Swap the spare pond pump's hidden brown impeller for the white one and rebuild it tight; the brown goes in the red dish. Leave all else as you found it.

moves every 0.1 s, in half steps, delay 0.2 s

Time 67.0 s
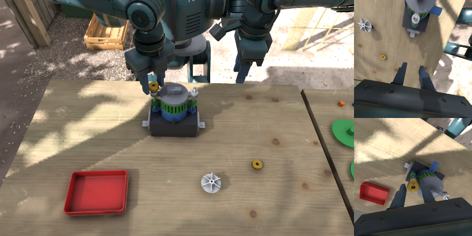C554 R487613355500600500590500544036e417551383 L543604359500600500501500600032e608564393

R500500500500616498500e514466525
R500502500500612500482
R500500502500570500500
R500500500500526500500
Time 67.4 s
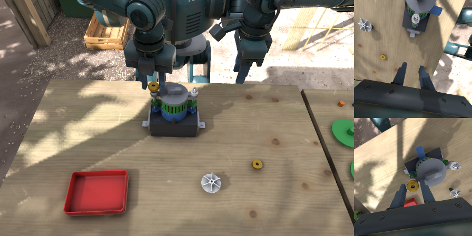C554 R487613355500600500592500460036e420544388 L543604359500600500501500600032e608564393

hold
hold
hold
R502498500500450500500
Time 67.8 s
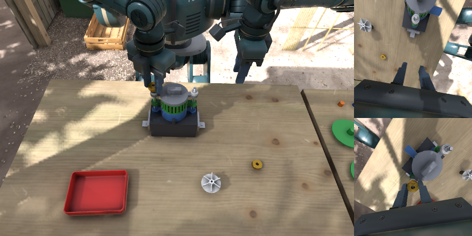C554 R486613356500600500581500441028e421543389 L543604359500600500501500600032e608564393

R502498500500402500500
R502498500500382500500
R502498500500380500500e486532479
R500498500500380500500
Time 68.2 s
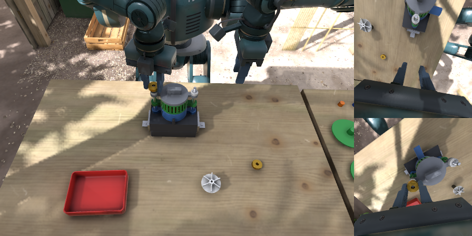C554 R487613356500600500600500493028e418548385 L543604359500600500501500600032e608564393

R500498500500382502500
R500500500500382502500
R500500500500382502500e495526484
R500500498500382502500
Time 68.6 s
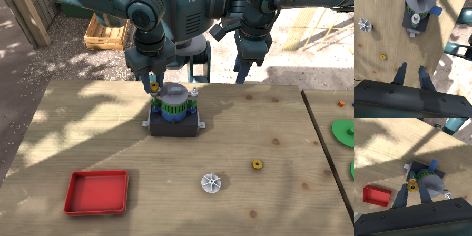C554 R487613356500600500569500572028e416555381 L544604359500600500501500600032e608564393

R500500498500382502500
R500500498500382500500
R498500498500382500500e495524488
R498500498498384500500
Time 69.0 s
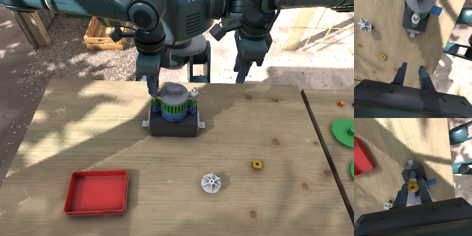C554 R487613356500600500478500597028e415562377 L543604359500600500501500600032e608564393

R500500498498384502500
R500500496500382502500
R500500498500382500500e499522490
R500498498500382500500
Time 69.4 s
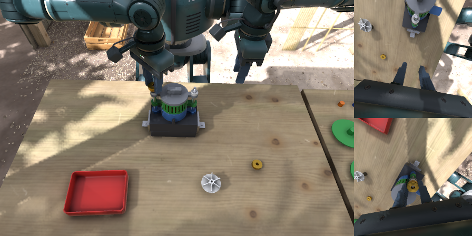C554 R487613356500600500417500555028e415567375 L543604359500600500501500600032e608564393

R500498498500382502500
R500498498500382500500
R500498498500390500500e502516494
R500496498498432500500
